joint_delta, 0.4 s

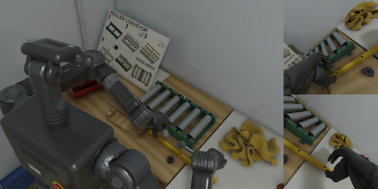R joints -20 47 25 138 40 -82 29, 326 -383 68, 0 0 -100, 99 -17 0, 28, tips 15 25 124, 23 68 126, 6 68 126, -10 40 66, -21 39 59. L joints 86 -5 -101 103 44 -89 103, 366 -146 68, 0 0 -100, -99 16 0, 28, tips 15 -25 124, 23 -68 126, 6 -69 125, -10 -41 66, -21 -39 60. Torso joints 277. Base. Camera -247 -435 1026, 58 36 -73, 54 -84 1

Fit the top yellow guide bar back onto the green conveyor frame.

R490483477486471529492498t500500500i500499500m500499500r500500500l500500500 L444509512489451490474499t500499500i500500500m500501500r500500500l500500501
